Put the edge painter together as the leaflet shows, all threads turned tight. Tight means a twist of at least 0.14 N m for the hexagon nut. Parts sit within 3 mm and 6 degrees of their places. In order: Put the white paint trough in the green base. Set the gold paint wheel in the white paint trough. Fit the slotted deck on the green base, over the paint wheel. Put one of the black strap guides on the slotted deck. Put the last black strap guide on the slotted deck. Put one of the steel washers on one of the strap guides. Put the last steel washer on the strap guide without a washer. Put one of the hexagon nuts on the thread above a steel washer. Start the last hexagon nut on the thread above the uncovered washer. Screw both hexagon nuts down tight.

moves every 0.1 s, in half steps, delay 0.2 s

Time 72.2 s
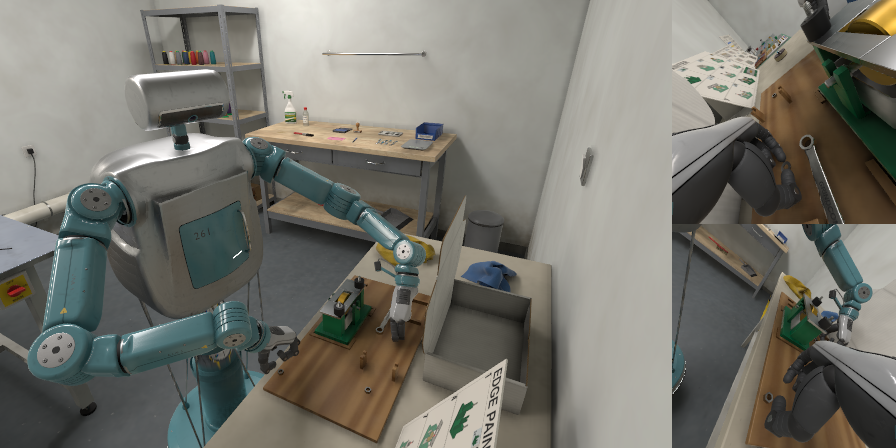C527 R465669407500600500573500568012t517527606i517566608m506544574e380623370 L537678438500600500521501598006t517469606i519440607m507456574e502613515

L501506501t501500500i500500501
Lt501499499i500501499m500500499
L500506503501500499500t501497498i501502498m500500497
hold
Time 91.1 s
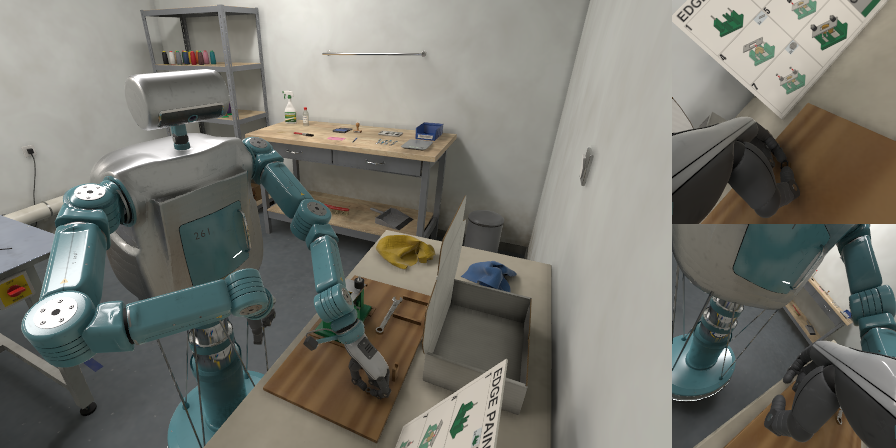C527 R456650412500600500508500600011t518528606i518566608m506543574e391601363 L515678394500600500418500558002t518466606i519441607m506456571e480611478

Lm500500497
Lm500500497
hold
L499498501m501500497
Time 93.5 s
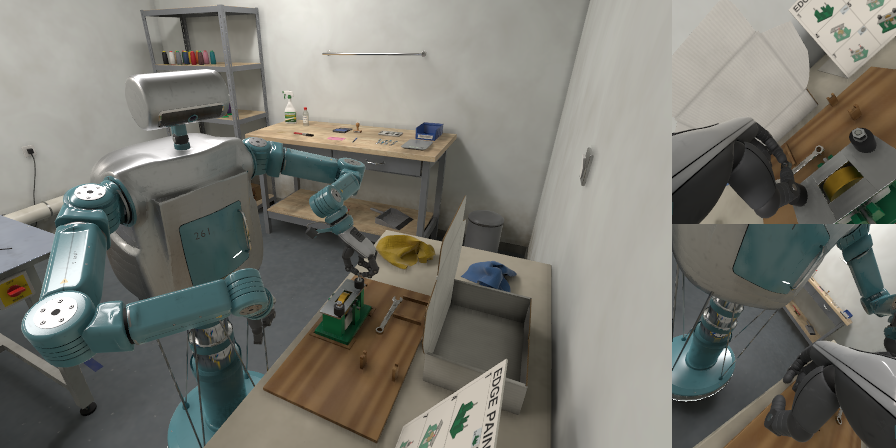C527 R456650412500600500508500600011t518528606i518566608m506543574e391601363 L513643459500600500409501542002t517466606i518442608m507455563e508599541

L500504506501498501500
L500502503
hold
hold
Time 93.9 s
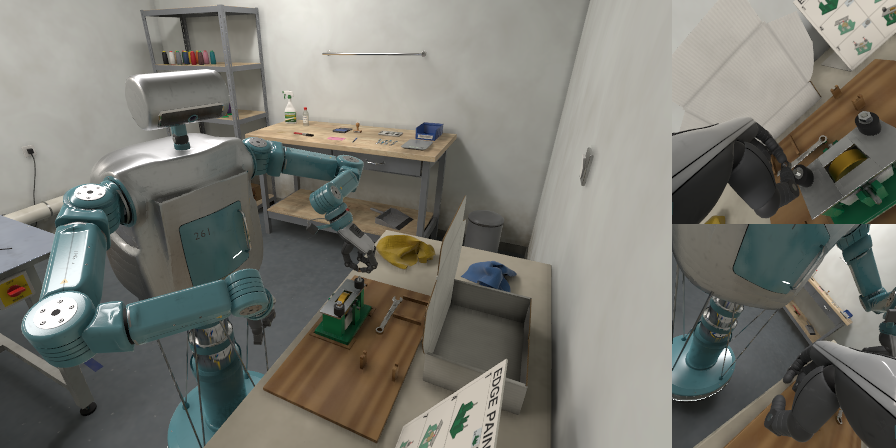C527 R456650411500600500508500600011t518528606i518566608m506543574e391601363 L513644464500600500409500541002t517466606i518442608m507455563e507599546

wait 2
L500502500
L500506500
L500512500
L501512501
L503512500t501495498i501506496
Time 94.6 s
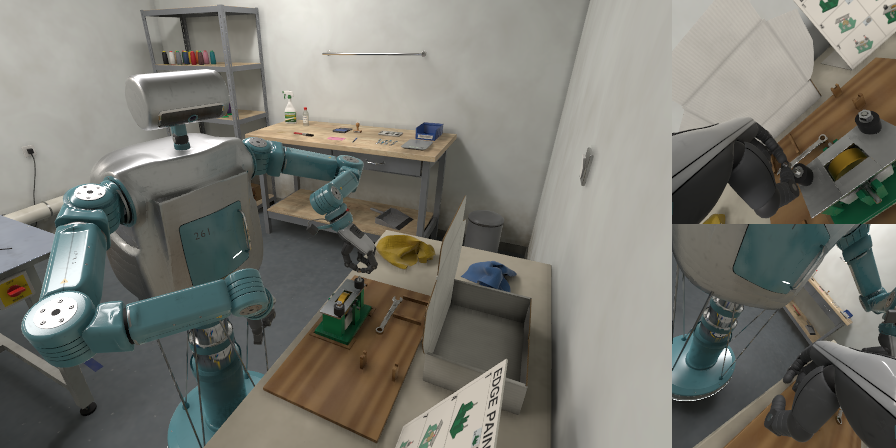C527 R456650411500600500508500600011t518528606i518566608m506543574e391601363 L513644464499600501409499541002t517466606i518442608m507455563e507599546

L503512500
L500510500
L500508500
L500506500
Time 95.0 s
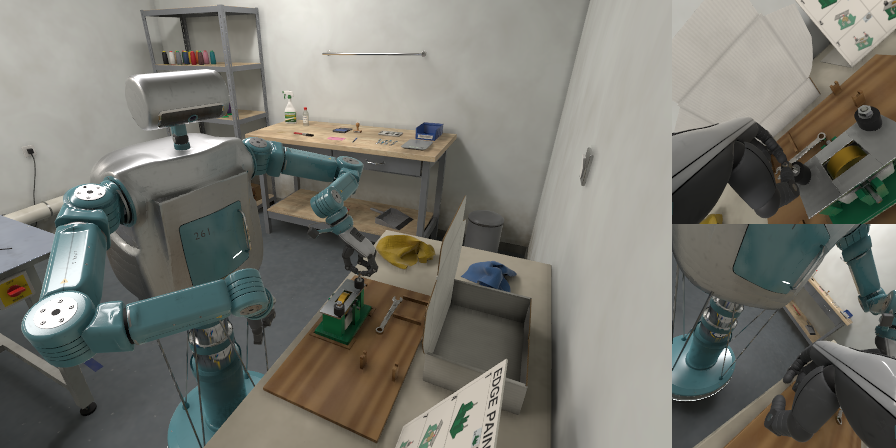C527 R456650412500600500508500600011t518528606i518566608m506543574e391601363 L514647464499600501409499541002t518466606i518442608m507455563e507601546

L500506500
L500506500
L500506500
L500506500
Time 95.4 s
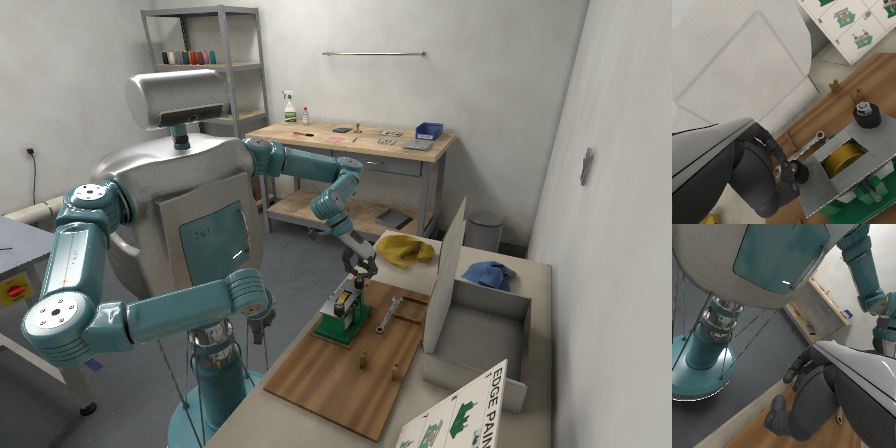C527 R456650412500600500508500600011t518528606i518566608m506543574e391601363 L514648464499600501409499541002t518466606i518442607m507455563e506601546

L500506500
L500506500
L499506499
hold
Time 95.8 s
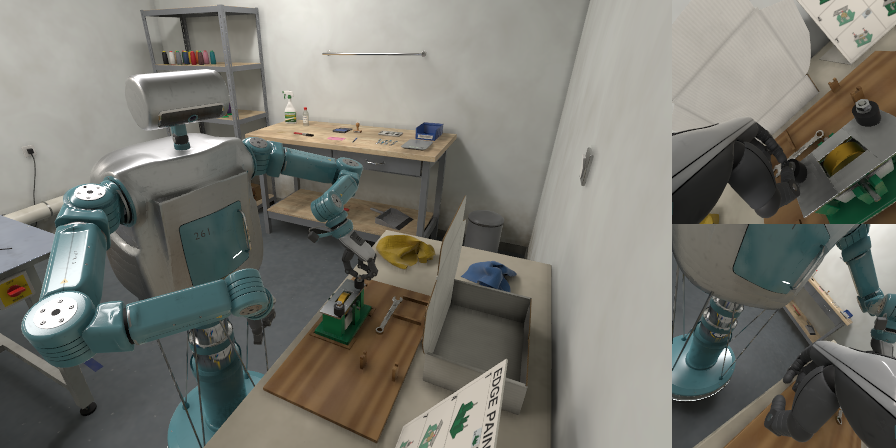C527 R456650412500600500508500600011t518528606i518566608m506543574e391601363 L514650464499600501409499541002t518466606i518442607m507455563e506602546

L500500500
hold
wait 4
R511498506t500501500i500499500
R526496514
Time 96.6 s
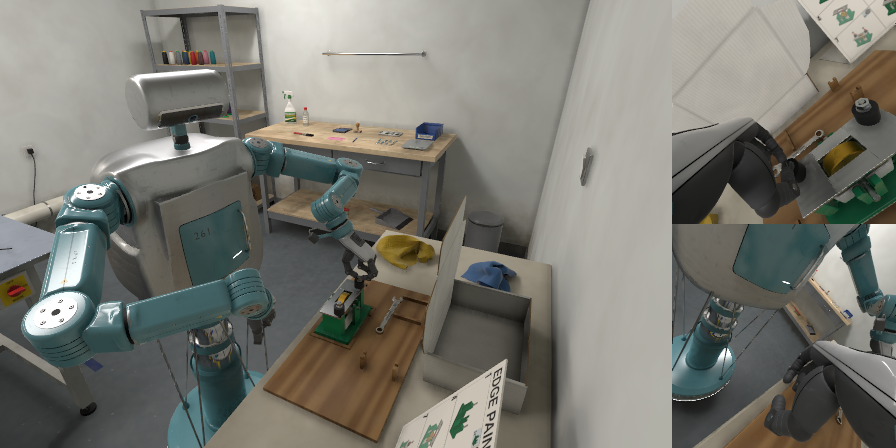C527 R456650412500600500508500600011t518528606i518566608m506543574e391601363 L514650464499600501409499541002t518466606i518442607m507455563e506602546

R551492527
R570488540
R586484549
R595482552
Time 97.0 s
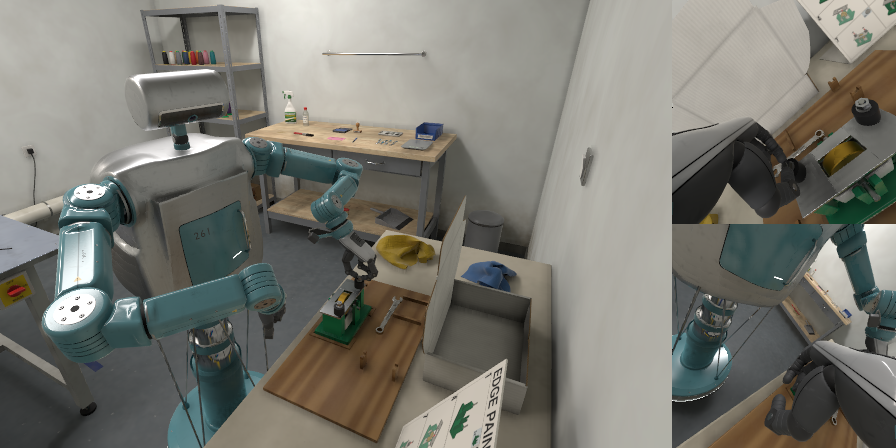C527 R463649416500600500508500600010t518529606i518565608m506543574e397601365 L514650464499600501409499541002t518466606i518442607m507455563e506602546

R597482555e591482566
R596482554e588478575
R591484551e579478580
R580486544e568480579
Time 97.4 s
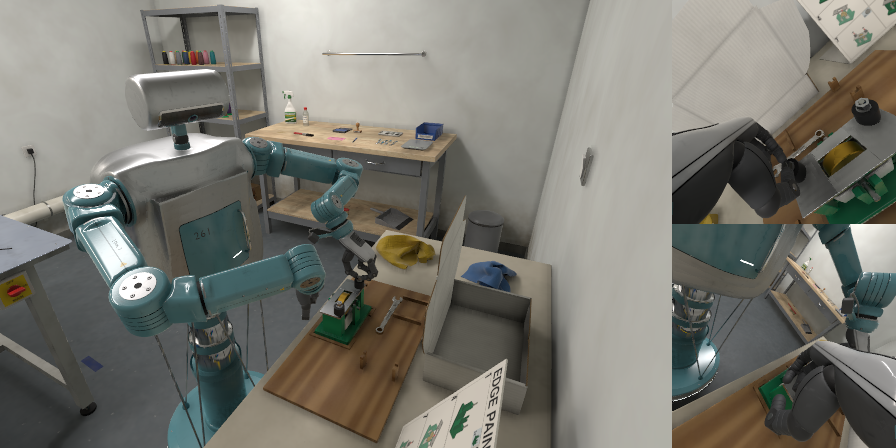C527 R483645427499600500508500600010t518529606i518565608m506543574e416599377 L514650464499600501409499541002t518466606i518442607m507455563e506602546

R558490532e547484562
R534494518e527488540
R517498507
R507500502
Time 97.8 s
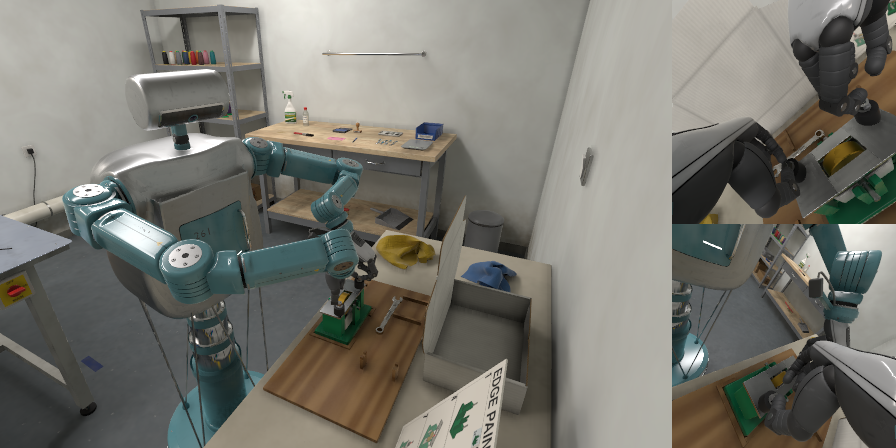C527 R498642435499600500508500600010t518529606i518565608m506543574e431595393 L514650464499600501409499541002t518466606i518442607m507455563e506602546

R504500502
hold
hold
hold
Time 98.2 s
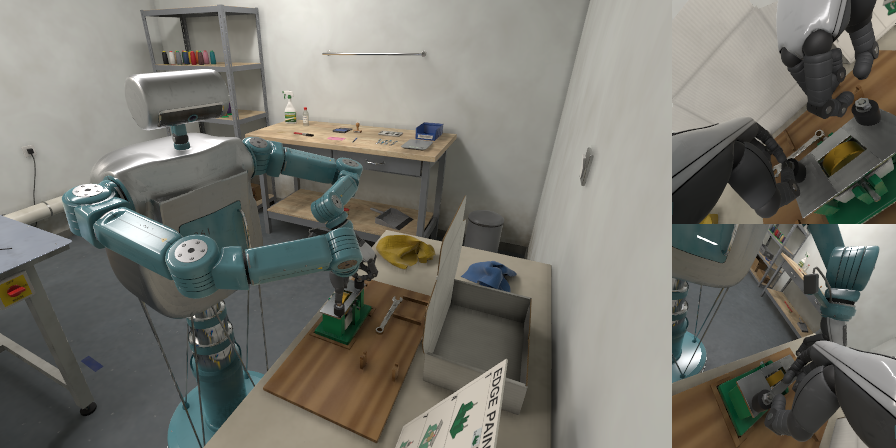C527 R500642436500600500508500600010t518529606i518565608m506543574e433594396 L514650464499600501409499541002t518466606i518442607m507455563e506602546

hold
R500510500
R500520500
R500526500
R501528501
R500526503
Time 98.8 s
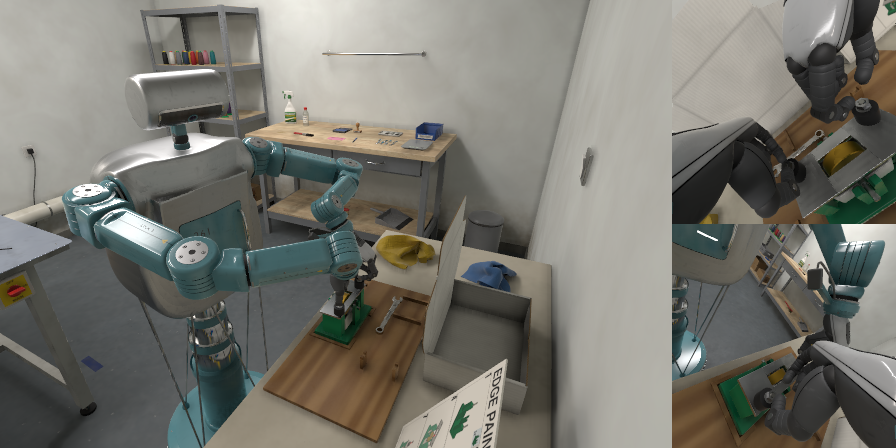C527 R500645436500600500508500600010t518529606i518565608m506543574e433595397 L514650464499600501409499541002t518466606i518442607m507455563e506602546

R499520501
R500510500
hold
R500500500
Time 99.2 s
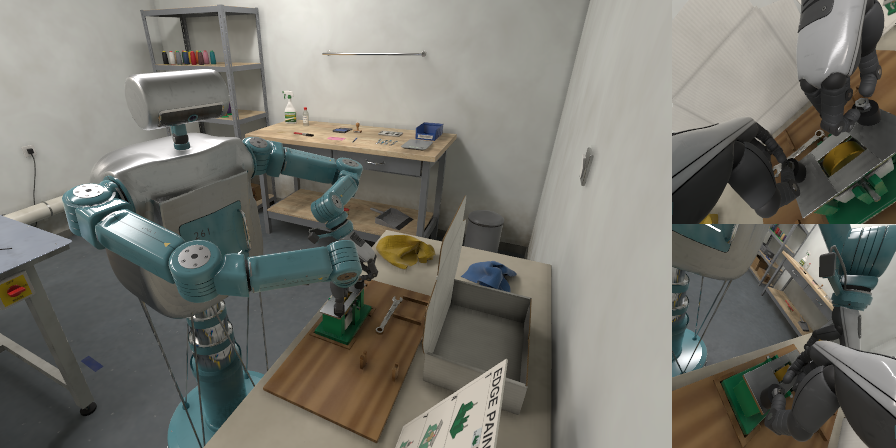C527 R500650436500600500508500600010t518529606i518565608m506543574e432598398 L514650464499600501409499541002t518466606i518442607m507455563e506602546

Rt500502500i500497500
Rt500504500i501495500
Rt500504500i501495500
Rt500504500i501494500
Rt499499500i500495500
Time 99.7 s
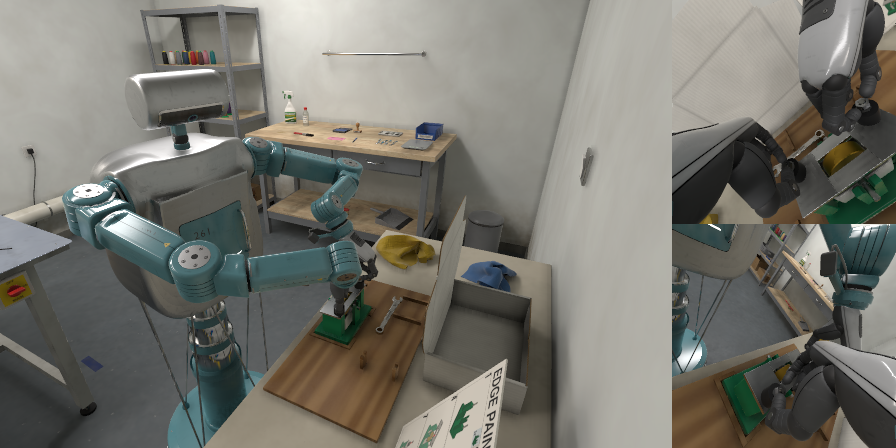C527 R500650436500600500508500600008t518530606i518563608m506543574e432598398 L514650464499600501409499541002t518466606i518442607m507455563e506602546

Rt499497500i500495500
Rt500499499i500499499
Rt500503499i500497498m500500499
Rt501506497i501495496m500500497
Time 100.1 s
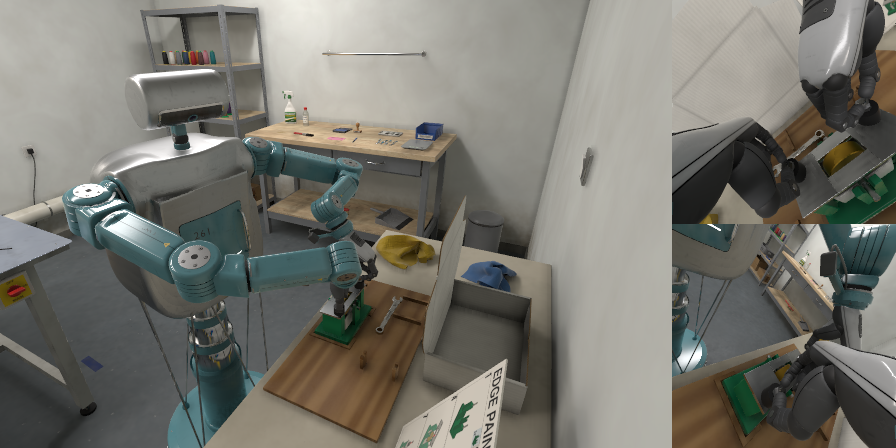C527 R500650436500600500508500600004t517531607i519557609m506543574e432598398 L514650464499600500409499541002t518466606i518442607m507455563e506602546

Rt501507497i501494496
Rm500500497
Rt501506497i502492496m500500497
Rt500506497m500500497
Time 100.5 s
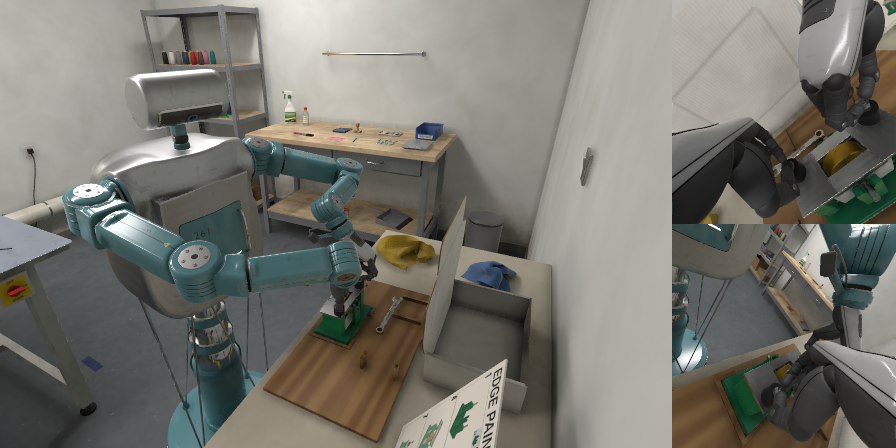C527 R500650436500600500508500600002t518533606i518557608m507544572e432598398 L514650464499600501409499541002t518466606i518442607m507455563e506602546

Rm500500497
hold
R499502501500504500500m500500497 L499500499500504500500
R500502500500526500500 L499498499499526499500t500494497i501507496
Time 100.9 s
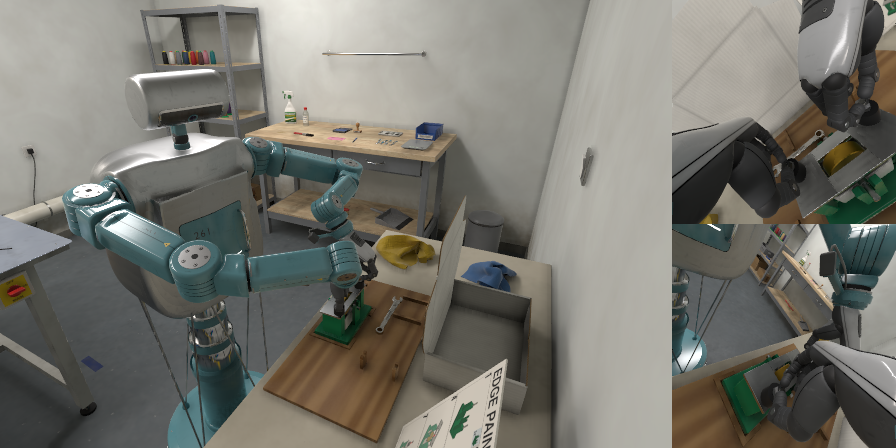C527 R500650436500600500508500600002t518533606i520557608m507544568e432598398 L514650464499600501409499541002t518466606i518442607m507455563e506602546

R500504500500550500500m500500497 L499498499499552499500
R499504499500572500500e456504432 L500498497500572500500t500493497
R499504499500586500500 L500498497500584500500
R499504499501590499500i500492496m500501498 L499500499499590501500e495462539
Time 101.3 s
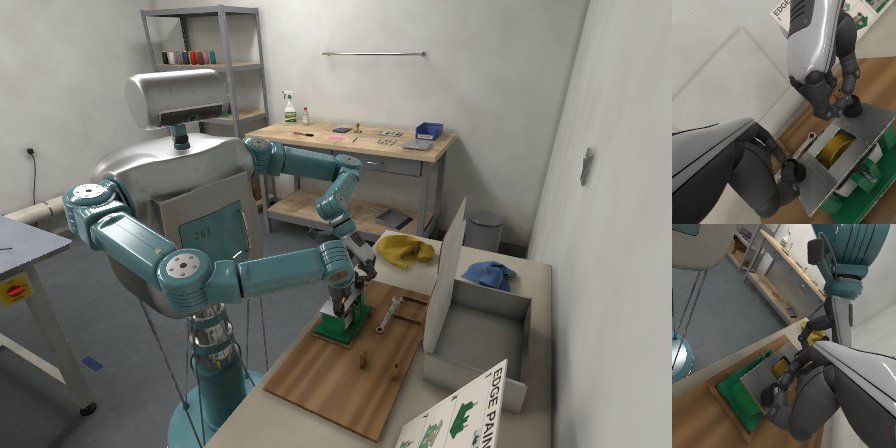C527 R500650436500600499532501595002t518533606i520557608m507544565e429599392 L514650464500600500422500563002t518466606i518442607m507455563e505601551

R497504500501586499500e471492464 L499500499499588501500
R496504501501584499500 L499500499500584500500
R496504501503584500500 L499500499500584500500
R496504501503584500500 L499500499500584500500
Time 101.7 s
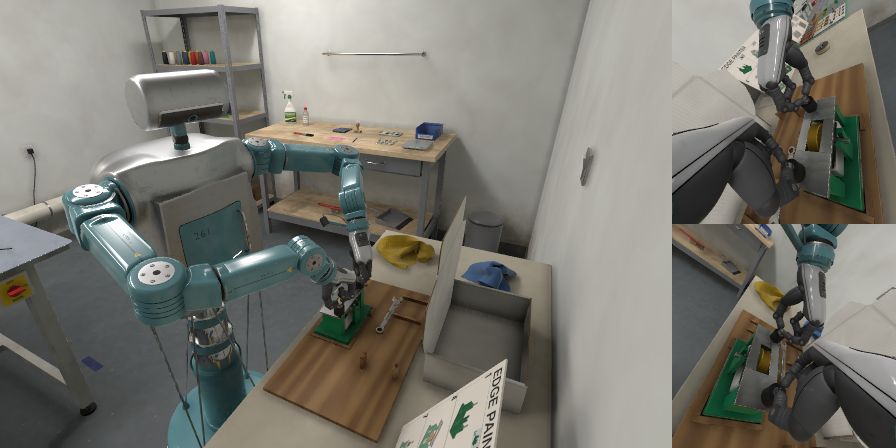C527 R500650435500600499582500557002t517533606i518557608m507545563e421597381 L514650463499600500475500597002t517466606i518442607m507455563e504594558

R497504503500588500500 L499500499499588499500
R496504504500596500500 L497500497499596499500
R496504504500602500500 L497498497500602500500
R496504504500590500500e538514560 L496498498500590500500
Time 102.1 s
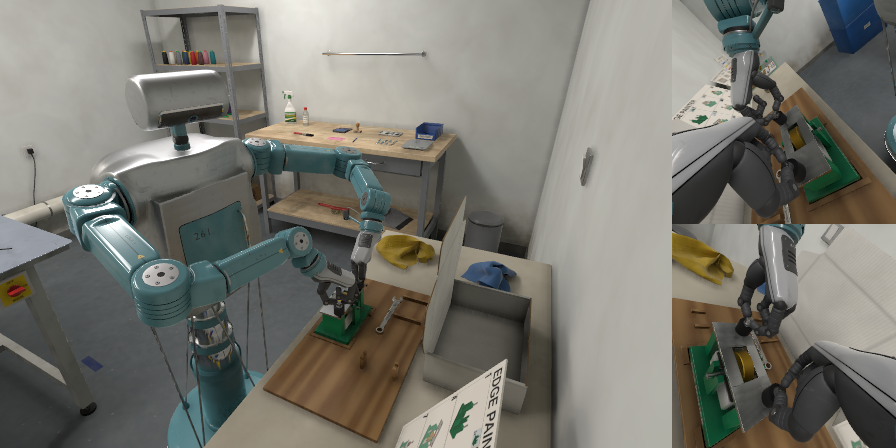C527 R499650435500600500600500497002t517534606i518557609m507545563e422599382 L514650463500600500537500593002t517466606i518442607m507455563e506594554

R497504505499568499500t501504498i501493497 L496498498500570500500t501495498i501506497
R497504505499536499500t500501499i500498499 L497500500500536500500t500498499i500502499
R498504504500504500500t500499500i500501500 L499500499500504500500t500500499i500499500
R500504503500474503500t500498500i500501500 L500500500501472499500t500501499i500498500
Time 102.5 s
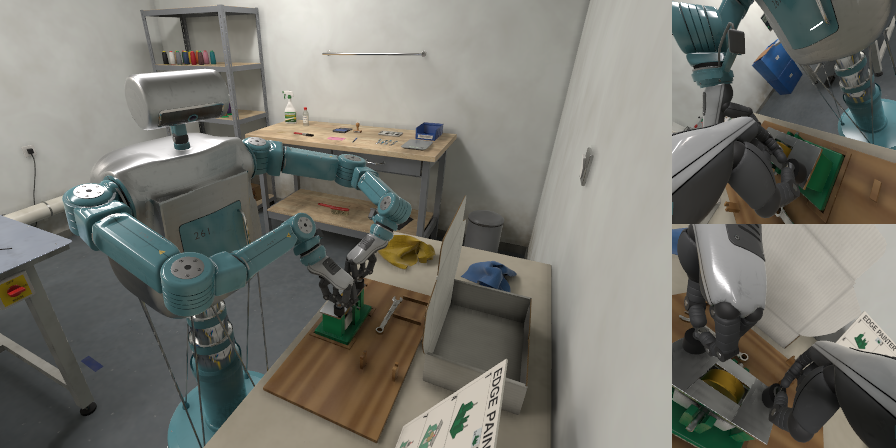C527 R499650435501600500582499443002t517534606i518557609m507545563e429602393 L513650462499600500582501558003t518467607i519443607m507455563e509596539

R501502501499450501500t500497501i500502500 L501500501501448499500t500502500i500497500
R503500500500424500500t500497500i500502499e469484447 L500500503501422499500i500497500e490486570
R503500500500406500500 L501500504500402500500
R501498499501406499500t501500500i499502500m500500501 L503500503499402499500t500501500
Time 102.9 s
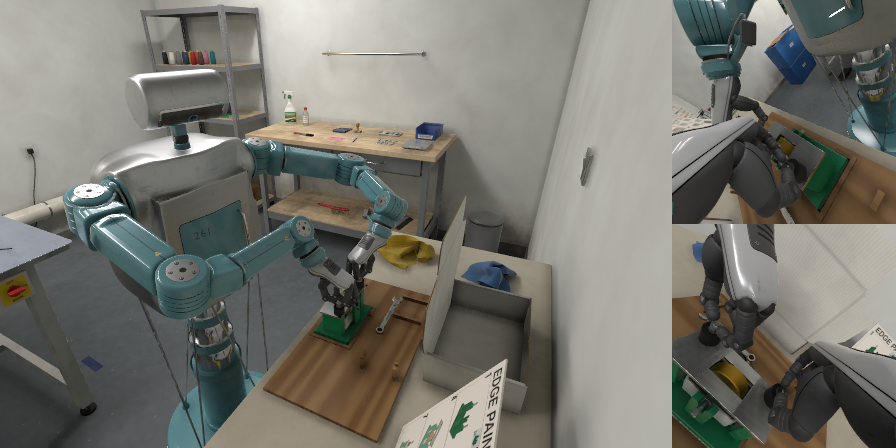C527 R499650435500600499594500465005t517532606i518560609m507545563e427602391 L513650462500600501564500577005t518468607i519441607m507455563e508597543

R503498500501414499500i500502500m500499506 L501500501499410499500t500500499m500501504
R503498500500418500500t501501500m500498507e491472481 L499500501499414501500i500499500m500501506
R503500500500418500500m500499507 L499500501499416501500t500499500m500500506e488524519
R503498500501418499500t500501500m500500505 L501500501499416501500m500500506e487550503
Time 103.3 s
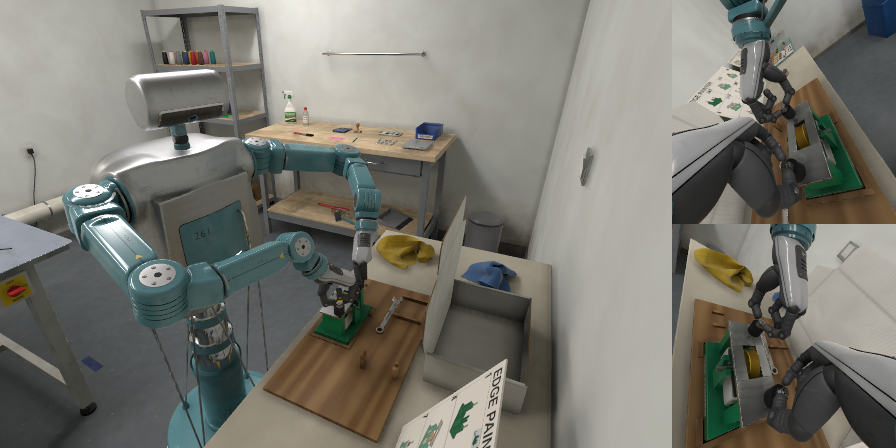C527 R499650436500600500595500530007t517531606i518562608m507544566e421598382 L513650463501600501501499600007t518469606i518439607m507456565e505593556

R503500500501418499500 L504500502500412500500m500500505
R501500501500416500500 L504500502499410499500m499500504
R501500504500418500500i500495500m500500502 L503498503499414499500t500495500i500504501m499500503
R500500506501428501500t500501500i500494500 L500500503500426500500
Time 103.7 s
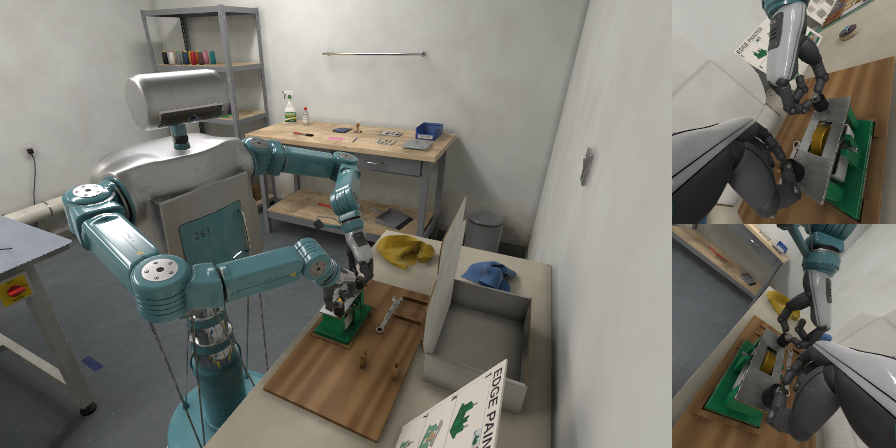C527 R500650436501600500562500578007t518531607i518563608m507543572e422596382 L513650463500600501442499582006t518468607i518438607m507456572e503600557

R498500504500446500500t500500499 L500500500500446500500i500505501m500500501
Rt500500499i501494500 Lt500501499i500501499
R499502501499504501500i501494499 L500502500501504499500t501498497i501503497m500500499
R500502500499534501500i501494499 L500502500501534499500t501495496i501505496m500500497
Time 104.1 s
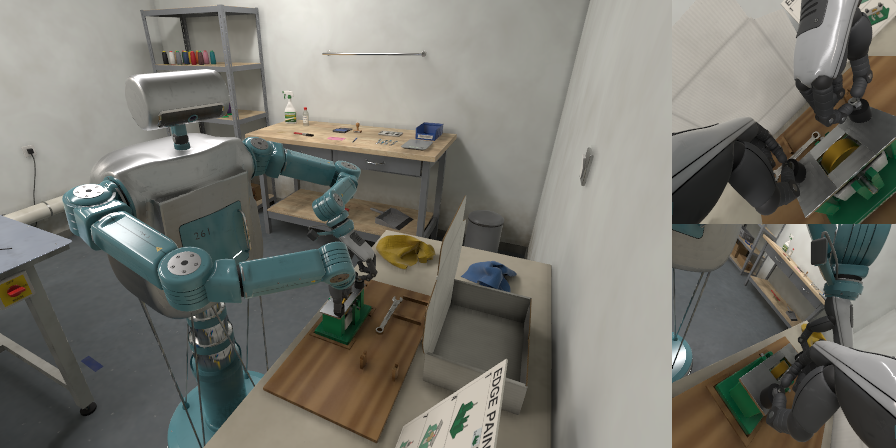C527 R500650436501600501521499598004t518531606i518557608m507543574e429598393 L513650464500600499411500547002t517466607i518441609m506457574e504605549

R499502499499556501500t500503499i500498498e469494453 L501502499500558500500t500498499i500502499
R497502497500572500500t501506498i501496496m500500498 L500500497500576500500t500496499i500503499m500500497
R497502497500580500500t501508497i501494495m500500497 L500500497501584501500i501504499m500500497
R497502500500582500500m500500497e475486466 L500502497501586501500t501495498i501505498m500500497
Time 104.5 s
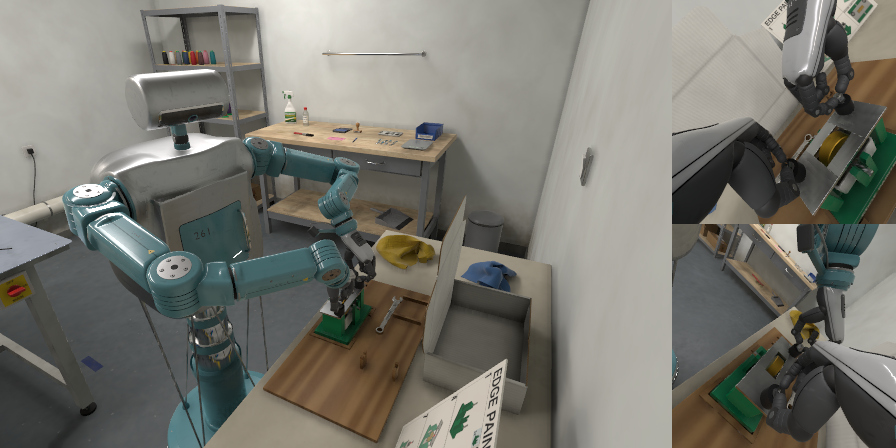C527 R500650436500600500548500588003t517531606i519555609m507543574e426598388 L514650463500600500429500570002t518466606i518442607m506457571e504604553

R497502503503582500500m500500497e483510483 L499502499499586501500t501494498m500500497e503472513
R497502503503582500500m500500497 L499502499499586501500t502493497i501506497m500500497
R497502503500584500500 L499502499500588500500m500500497
R497502503500586500500m500500497 L499502499499590499500t502492497m500500497
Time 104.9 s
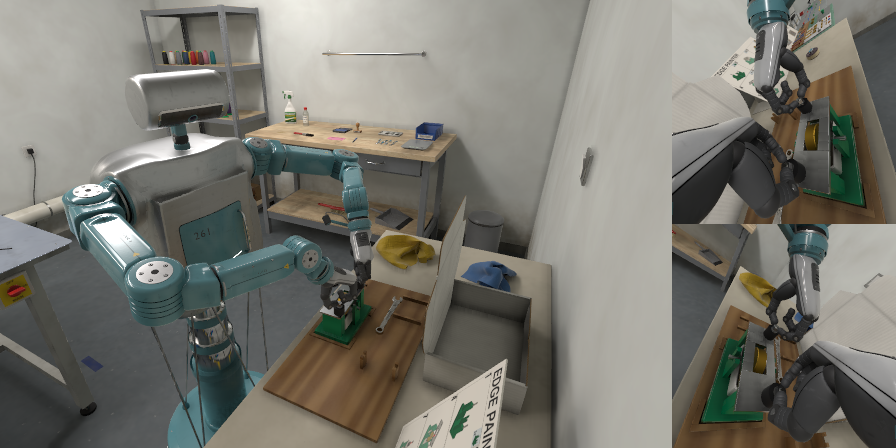C527 R500650435500600500589500545001t518533606i518557609m507543570e421596381 L514650463500600501483499599002t517466606i519442607m506456568e503598558

R498502504500592500500 L497502497500596500500
R498502504500600500500t501504498i502491495m500500497 L496502498500604500500m500499498
R498502504499592499500 L496502498500596500500
R498502504497574500500m500500497 L496502498500578500500
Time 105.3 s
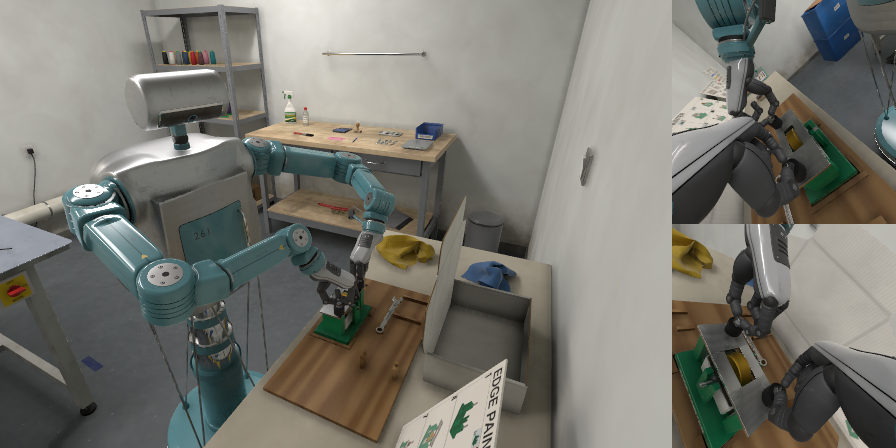C527 R499650435500600501598500482001t518534606i518557609m507543567e423600384 L514650463500600500549500587002t518466606i519442607m506456564e506598551

R500502506499546501500 L496502498501548501500
R500502506 L497502500501520501500
R500502506500504500500m500501499 L497502500501506499500
hold
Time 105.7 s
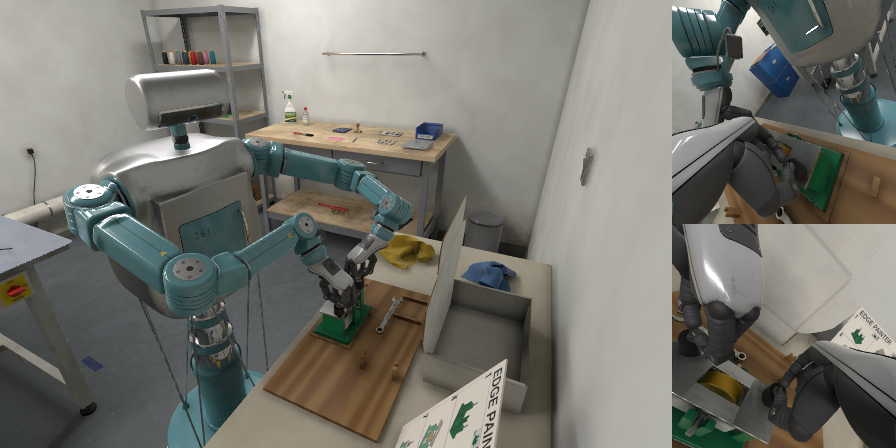C527 R499650435500600500581500441001t518534606i519557609m507543564e429603394 L513650462499600499583501556002t518466606i519442607m506455563e508600538

Ri501492495m500501499 Lt501493497m500500499
R501502504499496501500t500502499i500496498 L497502500503498500500t500497499i500502499
R501502504499492501500t500499500i501500500m500499501 L497502500503494500500t500501500i500499500m500500501
R501502504500474500500i500501500m500499501e493492483 L499502501500476500500m500500501
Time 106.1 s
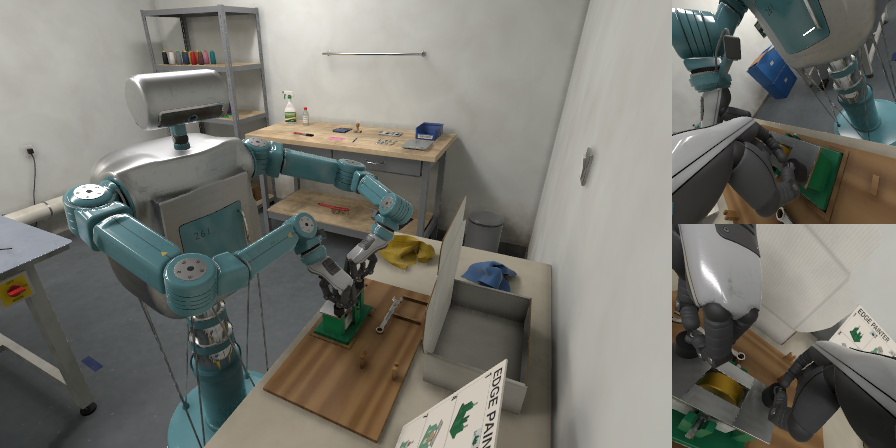C527 R499650435501600500580500440002t518534606i518557609m507544563e429603395 L513650462500600499583501555002t518466607i519442607m506455563e508600538

R503502503500452500500t500497500i500502500 L499502501500452500500t500502500i500497500e496494547
R501500501500428500500t500497500i500502499 L500502503501426499500t500502500
R500500500500406500500t500497500i500503499 L503502503501406499500t500502500
R501500499500400500500t500499500i500502500e467478451 L503502503500400500500i500499500
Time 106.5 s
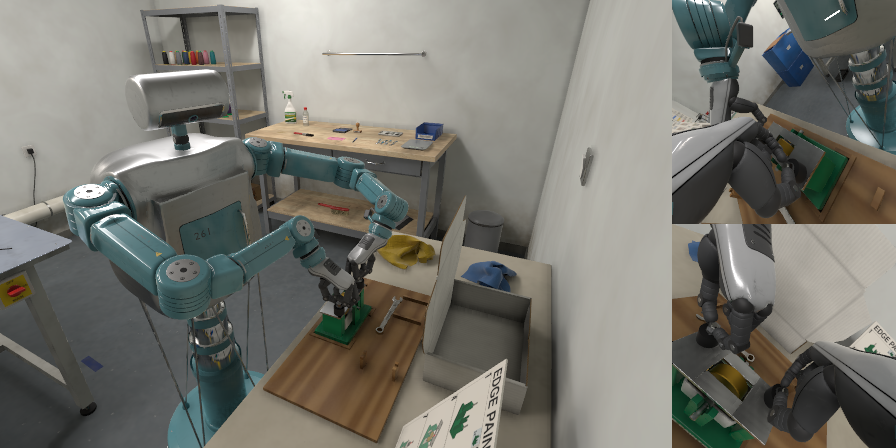C527 R499650435500600500593500463004t517532606i518559609m507544563e427602391 L513650462500600500567500574005t518468607i519441607m506455564e508599542

R503498500500404500500t500501500i499503500m500500503e479466465 L501498501499406501500t500499500i500499500m500500501
R504498499500410500500m500500506 L500498503499410501500t500499500i500499500
R504498499501414499500i499501499m500501507 L499500501499414501500i499499500m500501505e485526522
R503500500501418499500i500500499m499500506 L500500500499416501500m500500506e483556505
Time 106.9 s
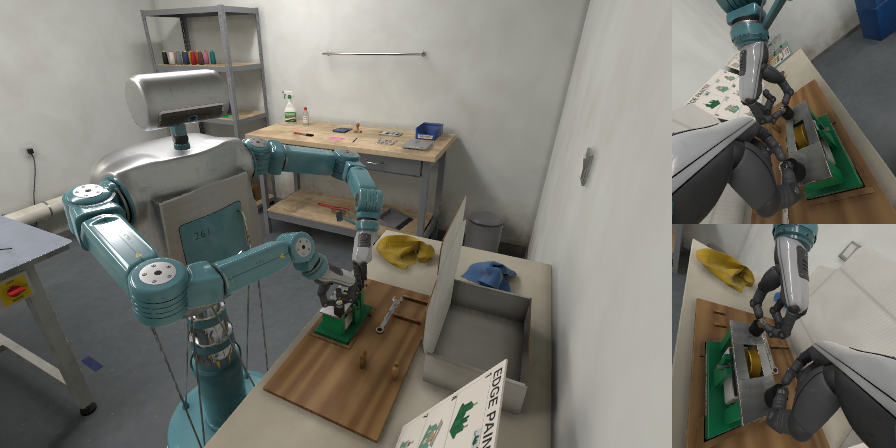C527 R499650436500600499595500532007t517531606i518562609m507543565e421597381 L514650463500600501504499600006t518469607i519439607m506455564e505597556

R503500503501416499500 L501500501500416500500m500500506
R503500503500412500500 L503500503499412499500m500500505
R501500504500410500500i500499500m500500503 L503500503499408499500t500499500m500501505
R500500506500416500500i501495500 L501500501500416500500t500495500i501504501m500500503
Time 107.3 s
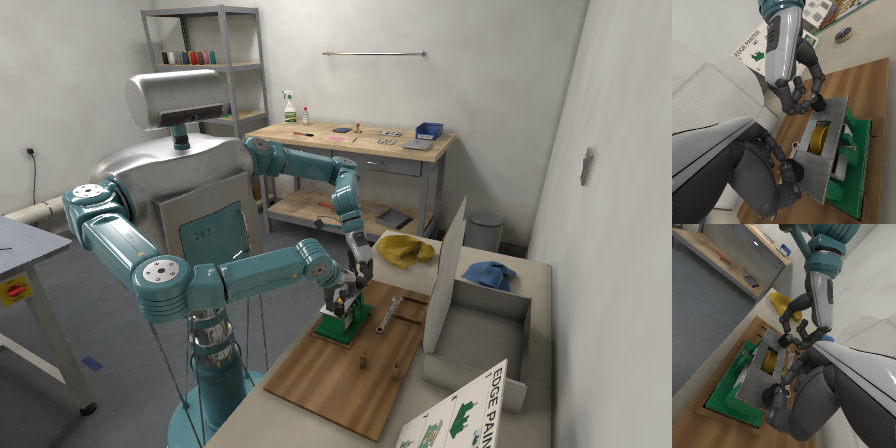C527 R500650436500600500559500580007t518531606i518563608m506543572e423597383 L513650463500600500445499584006t518468606i518438607m506456570e502604558

R497500505500426500500 L500500500500428500500
R497500503500454500500i500495500 L500500500501454499500i501505500
R499500501499484501500i500495500e513486521 L500500500501486499500t500501499i500501499
R500502500499518501500i500495500 L501502499501520499500t500499498i500503498m500500499
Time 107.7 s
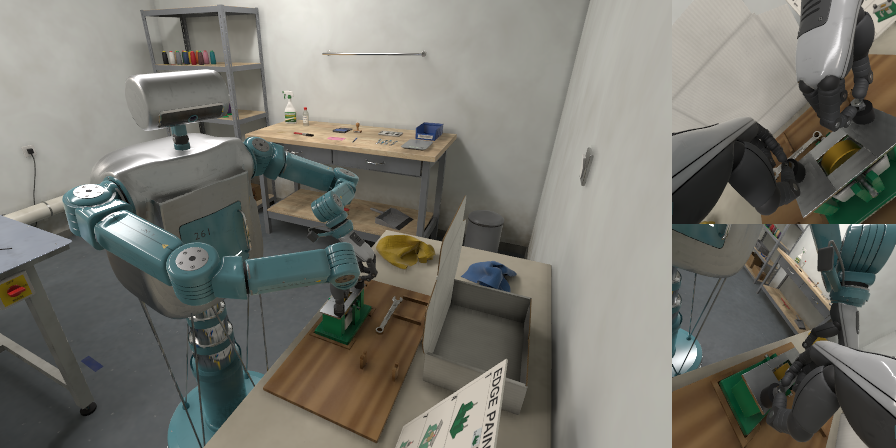C527 R500650436501600501507499600005t518531606i519559608m506543574e432598396 L513650464500600499409500541002t518465607i519441609m506456574e502611548

R500502500499546501500i501495500 L503502500500546500500t500497497i500504497m500500497
R499502499499566501500i500499499 L501502499501566501500t500497499i500502499
R499502496499580501500t501504499i501497498m500500499e456490432 L501502499501580501500t500496499i500503499m500500497
R497502497500586500500t501505498i501496497m500500497 L501500499500588500500t501495498i501504498m500500497
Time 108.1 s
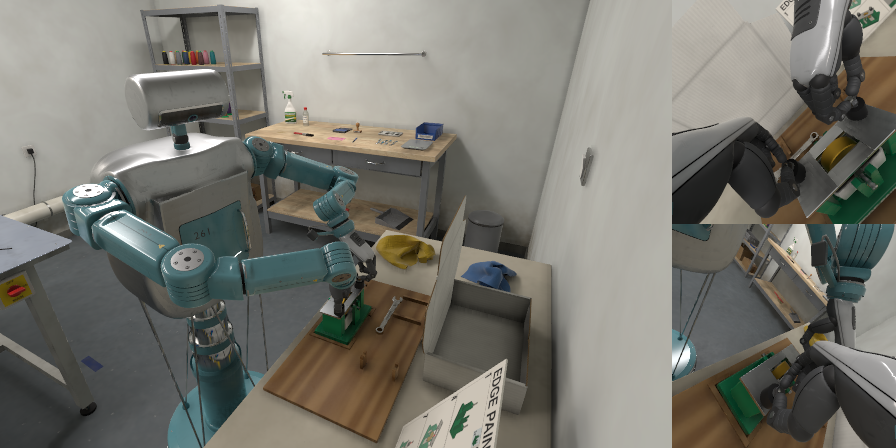C527 R500650436500600500526500597003t517531606i519555609m506543574e430597394 L513650463500600500418500557002t518466606i518442607m506456572e502610549

R499502499501584499500t501505498i501494497 L500500497499586501500i501505498m500500497e501464531
R496504501501580499500t501505498i501493496m500500497e479494473 L500502497499582501500t501494498m500500497
R497504503500582500500i501492496m500500497e485524489 L499502499499580501500
R497504503501586501500t501505497m500500497 L499502499500584500500t501492496i501506497m500500497
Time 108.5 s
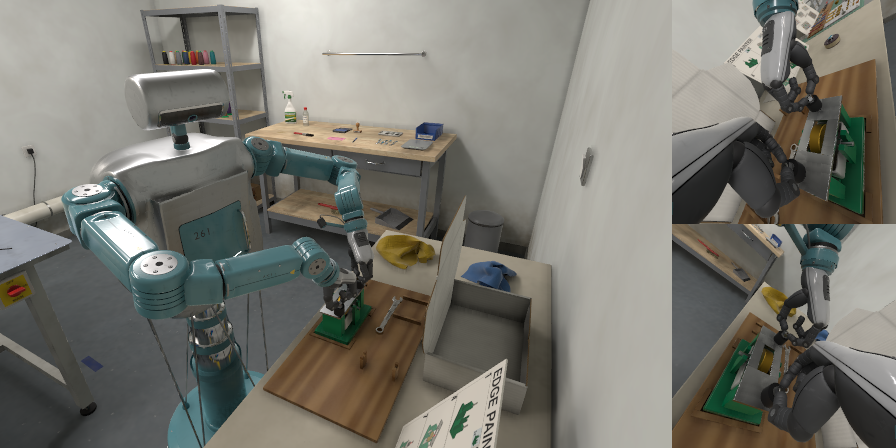C527 R500650435500600500577500564002t517533606i519557609m506543572e423593382 L514650463500600501467499594002t518466606i519442607m506456569e502603558

R497504503500592500500 L499502499500590500500
R497504503500600500500i502491495m500500497 L497502497500600500500m500500497
R497504503500608500500 L497502497500608500500
R497504505499598499500 L496502498500600500500
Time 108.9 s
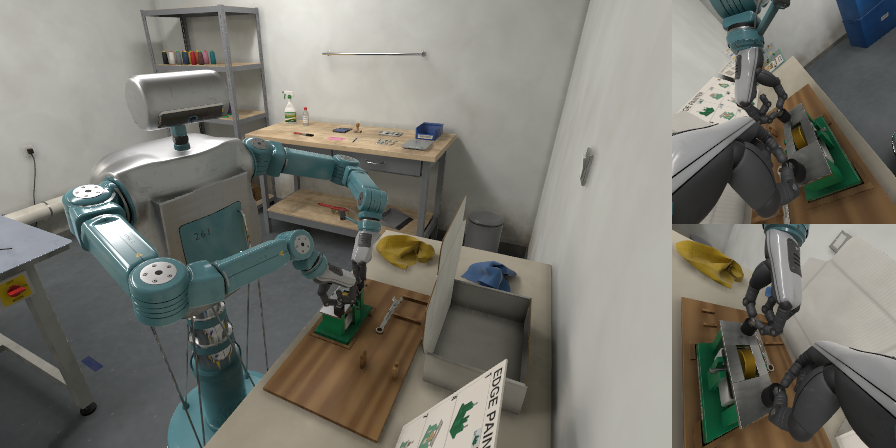C527 R499650435500600500600500506001t517534606i518557609m506543569e422597382 L513650463500600500529500596002t518466606i518442608m506456565e504601555

R498504507499580499500t501505498i501492495m500500497 L496502498500582500500t501493497m500499499
R500502506499548501500t501502499i501496498m500500499 L496502498500548500500t500497499i500502499e507494454
R500502506499514501500t500499500i501500500m500500501 L497502500500514500500t499500500i500499500m500500501
R501502504500480500500i500501500 L499502501501482499500t500501500m500501501
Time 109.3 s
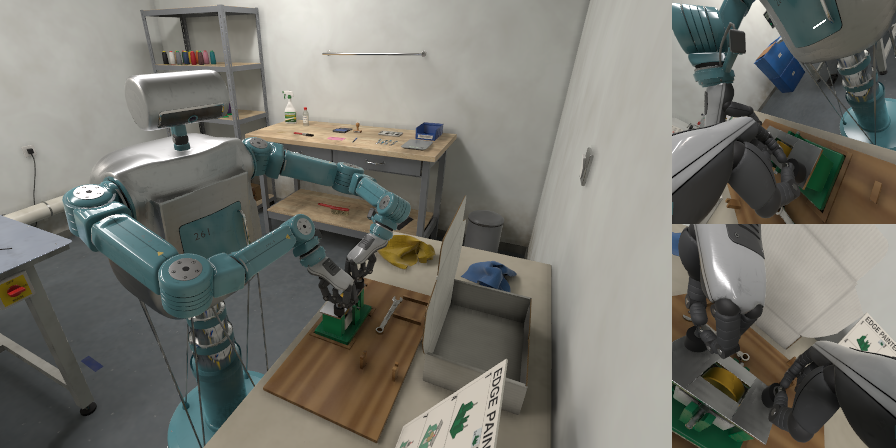C527 R499650435501600500583499444001t517534606i518557609m506543565e428602392 L513650462500600499581501559002t518466606i519443607m506456564e507603540

R501504501499454501500t500497501i499502500 L500502500503456500500t500502500i500497500
R501502499499428501500t500497500i499502499e473484452 L501502501503428500500t500503500
R503500500500406500500t500496500i500502499 L501502501500404500500t500502500
R501500501500398500500t500499500i500502500 L503500503499398499500
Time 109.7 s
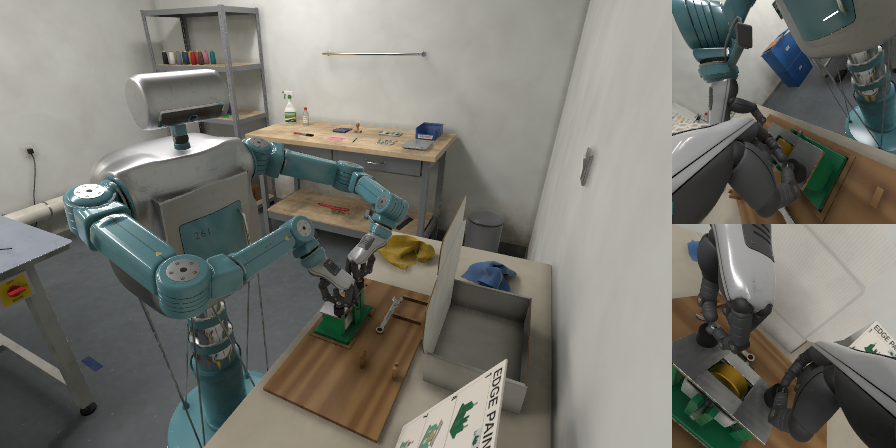C527 R499651435500600500593500462004t517532606i518559609m506543567e427602391 L513650462500600500568500573004t518468606i518441607m506456564e507602542

R501498501500402500500t501501500i500503500m500500502e477472465 L500498503499402501500t500499500i499499500m500500504
R501498499501408499500t501502500m500500504 L499498501499408501500m500500506e485504537
R504498499501412499500i500501499m500500505 L499500501499412501500i500499500m500500506e482532519
R504500499501416499500t500501500m500500505 L501500501500416500500m500500502e482552500
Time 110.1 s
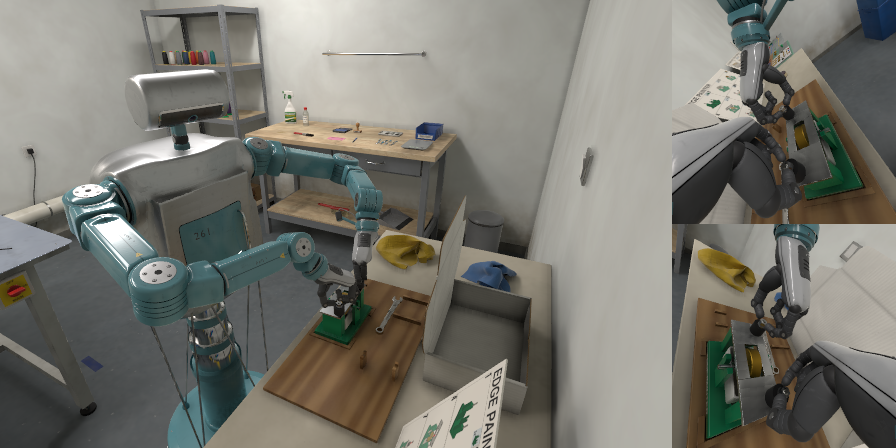C527 R499651436500600499595501532007t517530606i518562609m506543568e421597381 L513650463500600500503500600006t518469606i518439607m506456566e504601556

R504498502500416500500 L504500502500414500500m500500502
R501500501500414500500 L503500503500412500500m500500502
R501500504500412500500i500497500m500500501 L501500501499412499500t500497500i500503500m500500504
R500500506501422499500i500495500 L501500501499422499500t500495500i500504500
